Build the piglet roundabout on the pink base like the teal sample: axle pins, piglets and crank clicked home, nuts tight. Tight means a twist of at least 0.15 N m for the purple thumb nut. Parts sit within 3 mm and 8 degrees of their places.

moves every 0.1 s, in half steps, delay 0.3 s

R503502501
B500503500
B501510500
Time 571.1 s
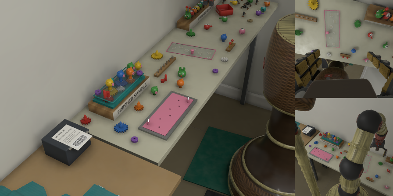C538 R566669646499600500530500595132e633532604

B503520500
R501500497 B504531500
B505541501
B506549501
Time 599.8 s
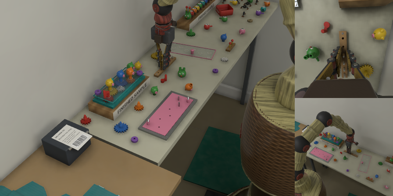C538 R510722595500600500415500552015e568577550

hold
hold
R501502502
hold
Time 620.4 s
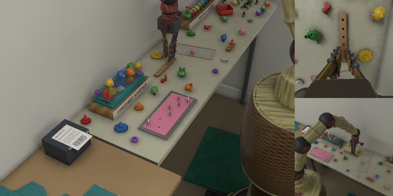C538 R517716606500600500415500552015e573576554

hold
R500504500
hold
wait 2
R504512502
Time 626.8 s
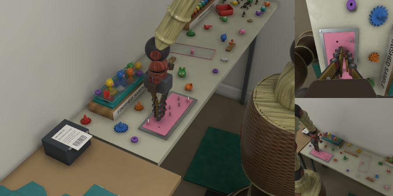C538 R502720507500600501415500552004e565563503

hold
hold
R502510503
R502514503
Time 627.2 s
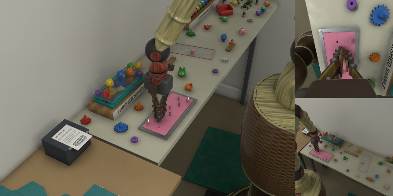C538 R503721507500600501415500552004e565563503

R501516502
R501516502
R501512502
R502512503
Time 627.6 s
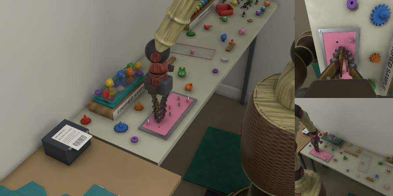C538 R503722507500600501415500552005e564564503

hold
hold
R502512503
R502514503
hold
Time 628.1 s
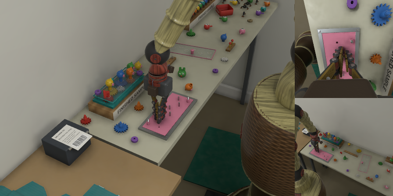C538 R503722507500600501415500552004e563565503

hold
R502512503
R502516503
hold
hold
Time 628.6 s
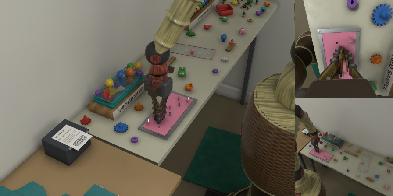C538 R503723507500600500415500552004e563565504

R502508503500500500510
R502502503500500500509
R502500503
hold
hold
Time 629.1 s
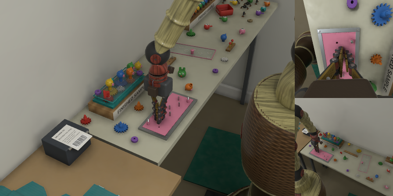C538 R503723507500600500415500552004e563565504

hold
hold
hold
hold
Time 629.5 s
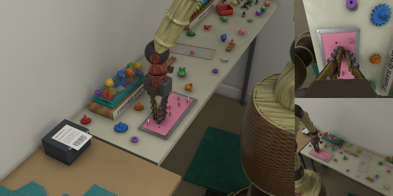C538 R502723507500600501415500552014e564565503

R504480502
R504460507
R505450523
R511462546
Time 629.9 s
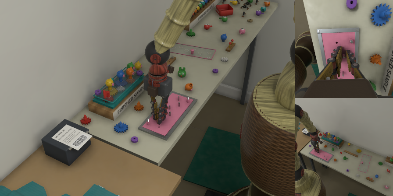C538 R502723507500600501415500552014e564564503

R514472575
R517482602
R521488615
R524492619
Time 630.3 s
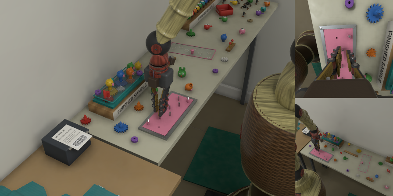C538 R504714513500600501415500552015e570559506

R522496617
R521500618
R521502618
R522504620500500500500
